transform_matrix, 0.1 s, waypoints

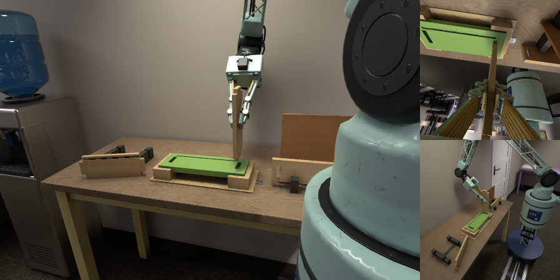R 325 -453 212, -1 75 -66, -100 0 1, 12. Camera 168 299 431, 30 -89 -34, -95 -30 -5
matrix: -0.005 -1.000 -0.007 0.325 -0.656 -0.002 0.755 -0.453 -0.755 0.008 -0.656 0.212; gripper: 0.012

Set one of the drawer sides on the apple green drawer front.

matrix: -0.004 -1.000 -0.008 0.325 -0.669 -0.004 0.744 -0.452 -0.744 0.008 -0.669 0.198; gripper: 0.000
